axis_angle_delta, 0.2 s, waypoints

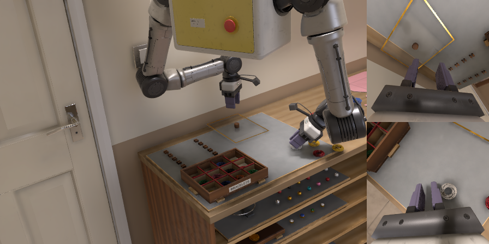R 289 -62 63, -28 62 -73, 91 42 0, 18. L 329 234 150, 0 0 -100, -98 -21 0, 40. Base. Camera -1022 -697 864, 67 60 -43, 63 -77 -11

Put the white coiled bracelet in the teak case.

right position: 0.7 0.4 -0.1; rotation: -0.97 -0.13 -0.21 0.1
left position: 0.0 0.0 0.0
base: 0.0 0.0 0.0
